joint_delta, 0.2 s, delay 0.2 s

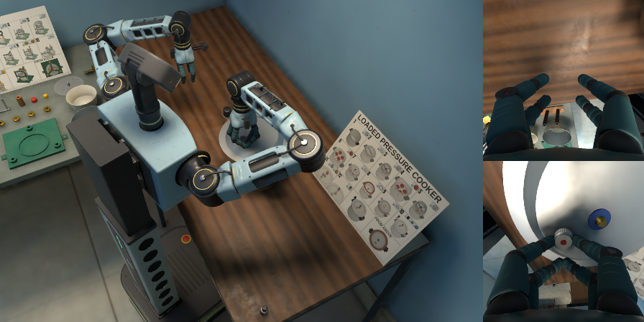R joints 110 34 -90 123 114 -100 115, 316 -97 215, -8 -17 -98, 90 -44 0, 18, tips 18 -17 130, 19 17 131, -19 4 126, -19 -5 126. L joints 106 78 -86 126 -76 104 -65, 364 296 222, 0 0 -100, -41 -91 0, 39, tips 18 28 131, 19 -28 131, -19 -27 131, -19 27 131. Torso joints 650. Base. Camera -290 -797 1282, 40 47 -78, 76 -65 0

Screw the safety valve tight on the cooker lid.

R504503497499509510561485t501529484i501458470m500472480r500528480 L500501500500500500500501i500500500m500500500r500500500 B500500500
